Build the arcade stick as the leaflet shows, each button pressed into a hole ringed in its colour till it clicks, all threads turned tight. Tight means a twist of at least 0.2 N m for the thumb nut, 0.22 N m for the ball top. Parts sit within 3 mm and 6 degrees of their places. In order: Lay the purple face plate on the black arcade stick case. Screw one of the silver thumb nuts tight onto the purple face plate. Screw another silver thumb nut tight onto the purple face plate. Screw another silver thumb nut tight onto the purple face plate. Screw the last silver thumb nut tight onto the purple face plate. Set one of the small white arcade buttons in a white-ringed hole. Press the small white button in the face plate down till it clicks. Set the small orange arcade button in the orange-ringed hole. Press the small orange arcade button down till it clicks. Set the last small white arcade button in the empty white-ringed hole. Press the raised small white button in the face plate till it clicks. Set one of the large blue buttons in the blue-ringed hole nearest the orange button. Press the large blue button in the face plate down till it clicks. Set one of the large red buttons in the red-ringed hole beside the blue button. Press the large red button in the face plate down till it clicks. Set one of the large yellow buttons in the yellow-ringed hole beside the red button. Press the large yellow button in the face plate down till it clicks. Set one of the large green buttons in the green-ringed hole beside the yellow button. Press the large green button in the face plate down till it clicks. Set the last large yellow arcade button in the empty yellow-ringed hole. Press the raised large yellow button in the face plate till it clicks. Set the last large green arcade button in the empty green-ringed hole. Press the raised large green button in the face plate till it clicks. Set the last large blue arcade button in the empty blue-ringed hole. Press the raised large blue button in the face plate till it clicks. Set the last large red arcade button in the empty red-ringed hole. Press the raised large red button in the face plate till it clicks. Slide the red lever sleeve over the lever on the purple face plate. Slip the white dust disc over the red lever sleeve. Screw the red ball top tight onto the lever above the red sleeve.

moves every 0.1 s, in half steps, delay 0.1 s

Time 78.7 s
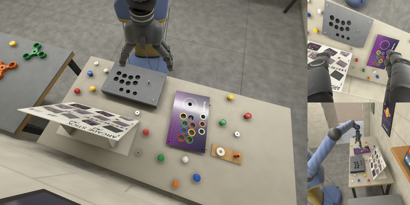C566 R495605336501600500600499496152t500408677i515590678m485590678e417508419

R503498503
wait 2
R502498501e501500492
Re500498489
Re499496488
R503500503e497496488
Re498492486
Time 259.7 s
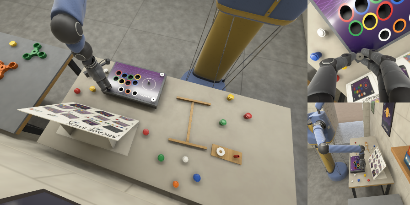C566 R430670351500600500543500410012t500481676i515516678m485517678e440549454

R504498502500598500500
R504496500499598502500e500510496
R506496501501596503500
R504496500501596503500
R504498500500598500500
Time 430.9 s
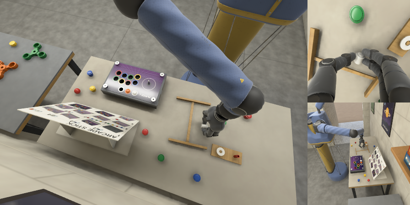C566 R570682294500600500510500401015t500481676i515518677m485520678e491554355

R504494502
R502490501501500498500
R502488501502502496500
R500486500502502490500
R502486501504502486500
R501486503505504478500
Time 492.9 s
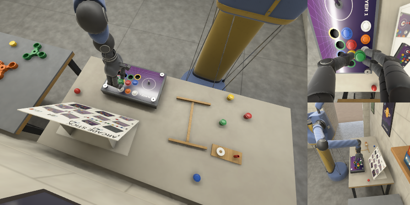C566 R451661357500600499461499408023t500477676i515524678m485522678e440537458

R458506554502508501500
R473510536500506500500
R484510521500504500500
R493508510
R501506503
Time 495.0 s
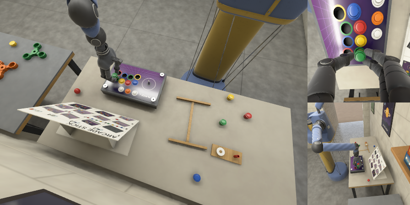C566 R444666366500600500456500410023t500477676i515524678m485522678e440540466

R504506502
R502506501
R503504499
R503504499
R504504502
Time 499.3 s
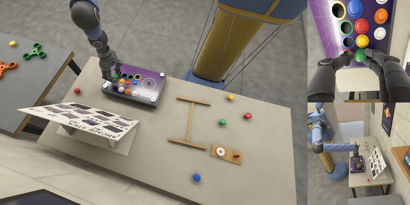C566 R444670366500600500456500410022t500478676i515524678m485522678e440542466

hold
hold
hold
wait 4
R502498501
R502500501
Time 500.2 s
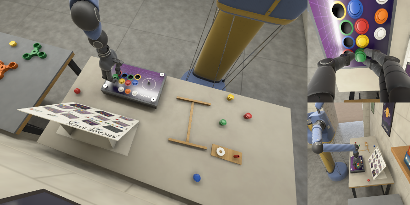C566 R444669366500600500456500410022t500478676i515524678m485522678e440541466

R502502501
hold
hold
hold
R504496502t500504499i500496499m500497500
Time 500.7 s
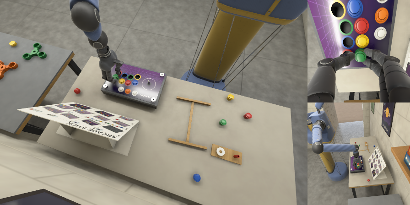C566 R444670366500600500456500410022t500478676i515524678m485522678e440542466

Rt500501500i500499500m500499500
Rt500499500i500501500m500501500
Rt500498500i500503500m500503500
Rt500497500i500504500m500504500
Rt500497500
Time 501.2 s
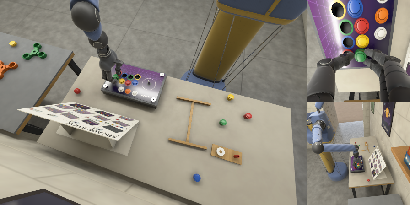C566 R444670366500600500456500410026t500476676i515526678m485524678e440542466

Rt500497500i500501500m500502500
Rt500497500m500502500
hold
Rt500498500
hold
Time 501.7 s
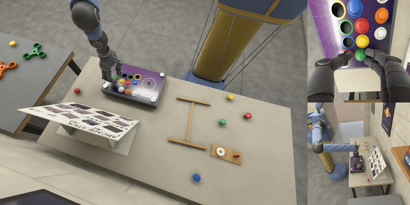C566 R444670366500600500456500410034t500471676i515528678m485528678e440542466

hold
hold
R503494499
R502494496
hold
hold
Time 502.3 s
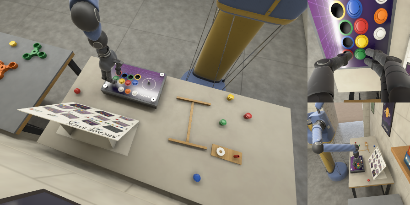C566 R444670366500600500456500410035t500471676i515528678m485528678e440542466

hold
R502490501
R502484501
R498480490497502501500
R494482480495500502500
R491486472491500505500
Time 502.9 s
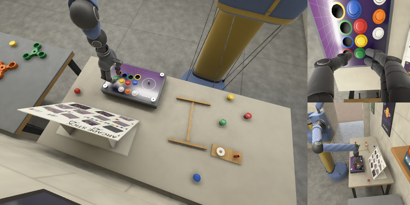C566 R443668365500600499456499410035t500471676i515528678m485528678e440541466

R490494469490500507500
R493500477489500506500
R497504488489500506500
R501506498489500504500
R502506501492500503500
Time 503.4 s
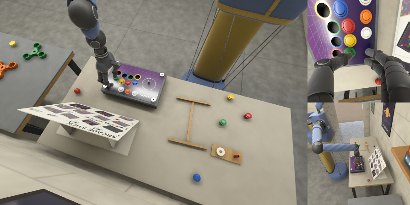C566 R441668358495599490456489411035t500471676i515528678m485528678e440542468

R504508502
hold
R503506499497500501500t500499501
hold
hold
R502496501t500496502i500503500m500503500
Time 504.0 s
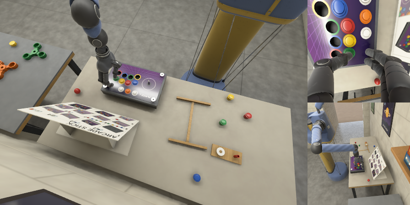C566 R441668359494599488457487411034t500471676i515528678m485528678e440542469

R504484500
R516464498497498501500t500496501
R536448498499494502500t500499500
R568450495500488500500t500500499
R597464489503486499500t500501499
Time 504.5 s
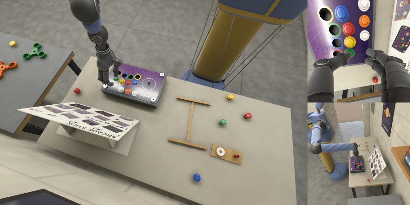C566 R445661358494599487460486410041t500467677i515531678m485531678e440541471

R616480486503482499500
R623488485503480499500
R628494487503478499500
R629496485503476499500
R629498485503474497500
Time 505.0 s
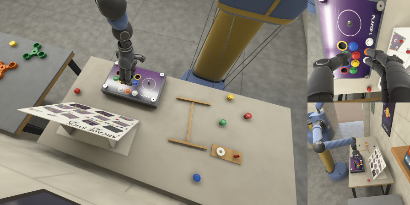C566 R473657354496599488474487404040t500468677i515531678m485531678e440541461

R628498487503474497500
R627498486504472500500
R627496485504470500500
R627496485503470497500
R628498487503468497500e528458383
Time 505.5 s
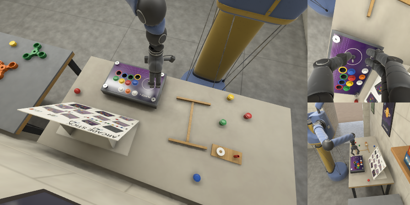C566 R509657350499600490501491400040t500468677i515531678m485531678e443544433

R630498488504468500500e536454371
R630494484504466502500e542472372
R631498486504466500500e547504381
R629496485503468499500e556504380
R628500487503468499500e565506378
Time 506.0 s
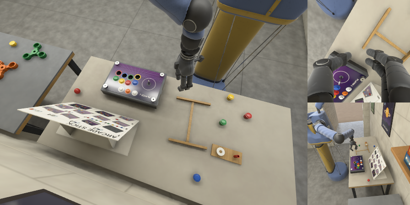C566 R543657346501600494530494405040t500468677i515531678m485531678e456538398

R627496485503468499500e573504381
R627496485504468500500e581504383
R629498485504470502500
R627498485502472501500
R628500487502472501500e600512398
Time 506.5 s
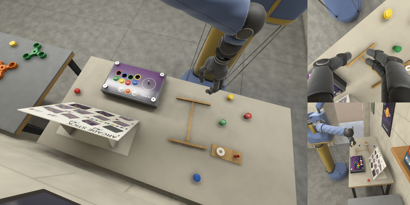C566 R576657342501600497556497417040t500468677i515531678m485531678e479539364

R627504486502474501500
R624514487502476501500e610510411
R608528489502478501500e607488423
R589542492500480500500
R562550495500482500500e561520462
